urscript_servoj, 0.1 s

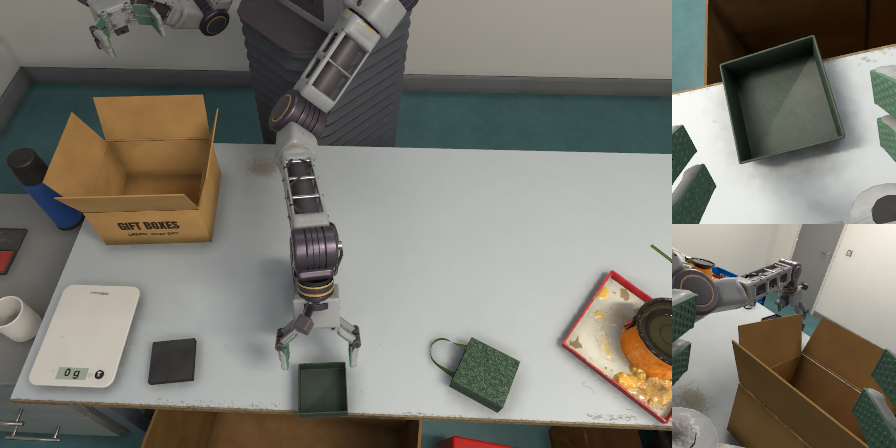R joints 16 22 -2 117 -77 79 -49, 500 -89 320, 6 100 -7, 100 -6 0, 112. L joints 51 -5 58 80 -40 -71 172, 638 672 78, 35 41 -84, 76 -65 0, 112. Torso joints 287. Camera 819 927 968, -38 -43 -82, -74 68 -1
servoj([0.2834, 0.3762, -0.0315, 2.0341, -1.3363, 1.3822, -0.8516]) # right
rq_move(0) # right
servoj([0.8833, -0.0818, 1.0206, 1.3939, -0.6961, -1.2445, 2.9941]) # left
rq_move(0) # left
set_torso([0.287])

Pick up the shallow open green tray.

servoj([0.8851, -0.0837, 1.0291, 1.3917, -0.6986, -1.2376, 2.9898]) # left
